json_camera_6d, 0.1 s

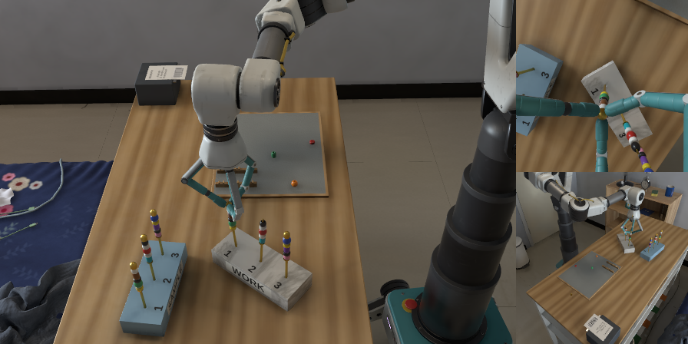R -56 83 1106, 4 75 66, 98 8 -15, 8, tips 0 -10 167, 9 6 167, -9 5 166. Base. Camera 1729, -4 -75 -66
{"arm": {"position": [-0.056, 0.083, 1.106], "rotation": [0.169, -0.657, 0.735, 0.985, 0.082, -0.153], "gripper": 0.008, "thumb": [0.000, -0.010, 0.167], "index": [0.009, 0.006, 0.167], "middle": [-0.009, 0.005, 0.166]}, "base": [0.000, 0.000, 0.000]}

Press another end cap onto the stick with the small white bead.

{"arm": {"position": [-0.049, 0.083, 1.109], "rotation": [0.170, -0.659, 0.733, 0.985, 0.082, -0.154], "gripper": 0.000, "thumb": [0.000, -0.007, 0.166], "index": [0.004, 0.003, 0.165], "middle": [-0.006, 0.004, 0.165]}, "base": [0.000, 0.000, 0.000]}
